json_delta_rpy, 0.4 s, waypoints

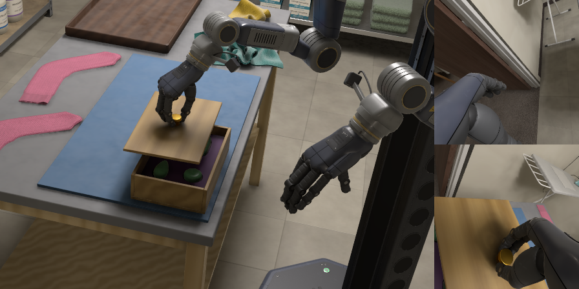R 483 -162 141, 0 0 -100, 98 18 0, 12, tips 15 33 124, 24 61 126, 6 59 125, -10 43 56, -22 41 51. L 397 334 284, 0 0 -100, -100 0 0, 96, tips 15 12 123, 21 -106 124, 4 -106 125, -13 -107 122, -28 -104 102. Base. Camera 961 1121 1025, -34 -75 -57, -93 36 8

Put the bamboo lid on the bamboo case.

{"right": {"position": {"x": -30.4, "y": 13.1, "z": -8.0}, "rotation": {"roll": 0.0, "pitch": 0.2, "yaw": 0.1}, "grip": 0.01, "thumb": {"thumb_x": 1.9, "thumb_y": 22.0, "thumb_z": -8.1}, "index": {"index_x": -2.5, "index_y": -13.8, "index_z": -4.9}, "middle": {"middle_x": -0.2, "middle_y": -9.0, "middle_z": -4.2}, "ring": {"ring_x": -0.1, "ring_y": 0.3, "ring_z": -0.2}, "little": {"little_x": 0.4, "little_y": 0.0, "little_z": 0.0}}, "left": {"position": {"x": -0.2, "y": 0.1, "z": 0.0}, "rotation": {"roll": 0.0, "pitch": -0.1, "yaw": 0.0}}, "base": {"forward": 0.1, "left": 0.0, "turn_left": 0.0}}
